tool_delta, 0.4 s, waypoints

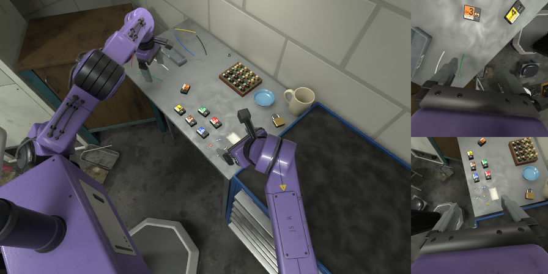R 57 597 317, -30 77 57, 81 -12 58, 94. L -240 691 709, 0 100 0, -35 0 -94, 94. Camera 824, -4 87 49, 100 5 0

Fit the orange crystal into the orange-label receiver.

done
